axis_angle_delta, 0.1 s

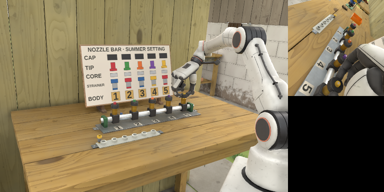R 529 -383 90, 2 1 -100, 48 88 2, 16, tips 24 39 154, 25 92 156, 9 62 105, -14 57 93, -30 56 84. Base. Camera 77 825 467, 48 -83 -29, -86 -51 5

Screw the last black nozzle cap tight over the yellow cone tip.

position: -0.2 -0.1 0.0; rotation: 0.01 0.02 -1.00 20.4; gripper: 0.0; thumb: 0.0 0.4 -0.2; index: 0.1 -0.4 -0.2; middle: 0.0 -0.1 -0.4; ring: 0.0 0.0 -0.3; little: 0.1 0.0 -0.4
base: 0.0 0.0 0.0
